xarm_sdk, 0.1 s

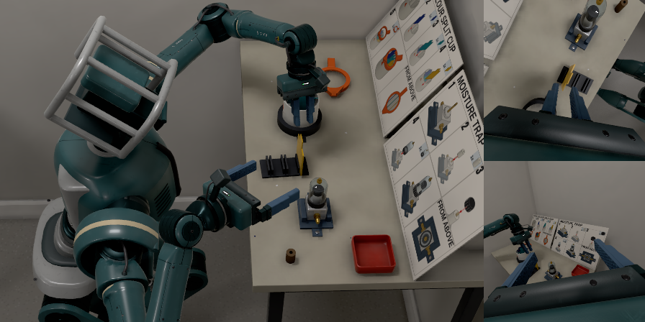R 352 -196 1219, 80 59 -12, 61 -77 20, 110. L 465 185 999, 8 -28 -96, -96 -28 0, 23. Base. Camera 248 -1083 2274, 4 66 -75, 100 -4 1
right.set_servo_cartesian([351.8, -195.7, 1218.7, 120.8, -76.3, 96.7])
right.set_gripper_position(850)
left.set_servo_cartesian([465.1, 184.5, 999.1, 179.8, -17.1, -73.8])
left.set_gripper_position(177)
base.move(0.0, 0.0, 0.0)

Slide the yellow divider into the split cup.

right.set_servo_cartesian([351.9, -195.6, 1218.7, 120.8, -76.3, 96.7])
left.set_servo_cartesian([463.2, 167.7, 998.9, 179.4, -17.3, -81.9])
base.move(0.0, -0.1, 0.0)
